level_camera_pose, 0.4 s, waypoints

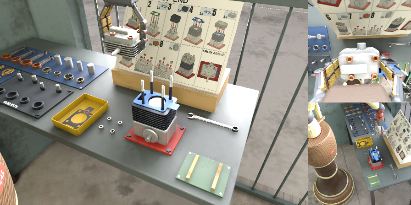R -94 302 685, 0 100 0, 90 0 -45, 111. Camera 542, -1 62 78, 100 1 0
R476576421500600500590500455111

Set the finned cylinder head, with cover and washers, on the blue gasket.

R495571389500600500589500455102
